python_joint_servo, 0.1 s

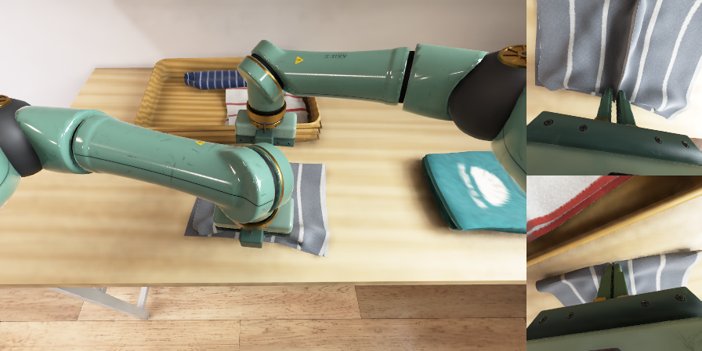R joints 100 7 -102 72 -115 94 -137, 548 -5 794, -6 0 -100, -10 -99 0, 2. L joints 91 16 -96 121 102 -111 136, 384 13 797, 15 0 -99, -9 -100 -1, 9. Torso joints 213. Base. Head 0 54. Camera 194 0 1236, 58 0 -81, 0 -100 0
right.servo_j([1.753, 0.118, -1.778, 1.262, -2.002, 1.638, -2.391])
right.gripper.move(0.002)
left.servo_j([1.584, 0.273, -1.668, 2.108, 1.783, -1.933, 2.381])
left.gripper.move(0.009)
torso.move(0.213)
base.move(0.000, 0.000, 0.000)
head.move(0.000, 0.949)

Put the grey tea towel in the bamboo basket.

right.servo_j([1.749, 0.113, -1.782, 1.252, -2.002, 1.637, -2.395])
right.gripper.move(0.000)
left.servo_j([1.576, 0.275, -1.668, 2.104, 1.780, -1.928, 2.372])
left.gripper.move(0.005)
